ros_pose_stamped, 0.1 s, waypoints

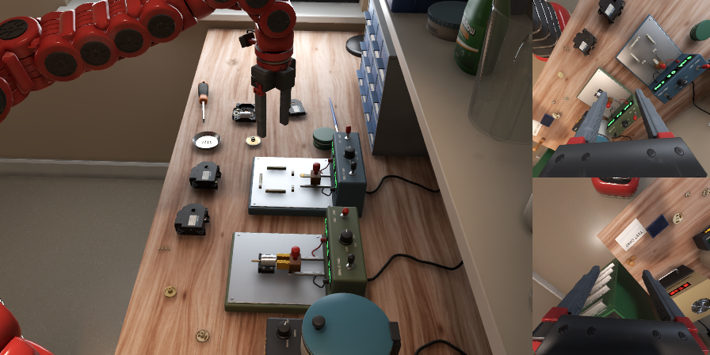R 663 104 288, 0 0 -100, 0 100 0, 80. L 293 714 284, 0 0 -100, -2 100 0, 52. Camera 912 122 879, -56 52 -65, 68 74 0
right_pose: {position: {x: 0.6635, y: 0.1038, z: 0.2881}, orientation: {x: 0.000, y: -1.000, z: 0.000, w: 0.001}}
right_gripper: {position: 0.0800}
left_pose: {position: {x: 0.2927, y: 0.7140, z: 0.2840}, orientation: {x: -0.009, y: 1.000, z: 0.000, w: 0.001}}
left_gripper: {position: 0.0517}

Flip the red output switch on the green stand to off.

right_pose: {position: {x: 0.6637, y: 0.1036, z: 0.2883}, orientation: {x: 0.000, y: -1.000, z: 0.000, w: 0.001}}
left_pose: {position: {x: 0.3013, y: 0.7128, z: 0.2805}, orientation: {x: -0.037, y: 0.999, z: 0.002, w: 0.008}}
left_gripper: {position: 0.0351}
